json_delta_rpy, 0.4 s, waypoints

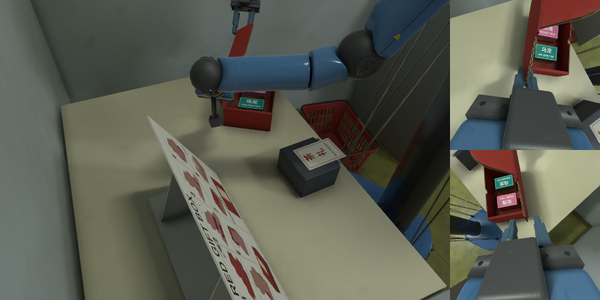R 553 -175 969, 0 70 -71, 100 0 1, 37. L 550 153 940, 0 -67 -74, -100 0 0, 6. Base. Camera 378 922 1537, 14 -68 -72, -98 -21 0

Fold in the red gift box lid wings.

{"right": {"position": {"x": 0.2, "y": 28.7, "z": -26.8}, "rotation": {"roll": -2.5, "pitch": 0.1, "yaw": -0.2}, "grip": 0.28}, "left": {"position": {"x": 0.0, "y": 0.2, "z": 0.1}, "rotation": {"roll": -0.1, "pitch": 0.0, "yaw": -0.1}, "grip": 0.04}, "base": {"forward": 0.1, "left": -0.1, "turn_left": 0.0}}
